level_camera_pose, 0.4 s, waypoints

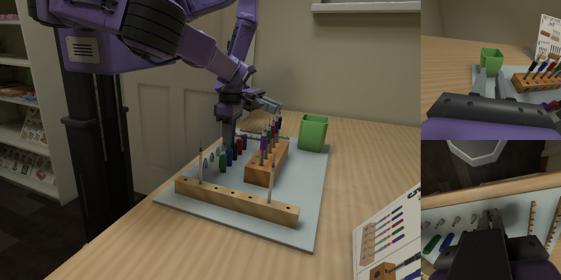R 63 309 761, 0 100 0, 42 0 91, 12. L 218 224 849, 74 21 -64, -65 0 -76, 23. Base. Camera 333, 1 37 93, 100 -2 0
R516577440500600500542500591012 L554556462574521436435500424023 B500500500

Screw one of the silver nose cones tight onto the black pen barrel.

R521553438500600500499500600000 L548557449
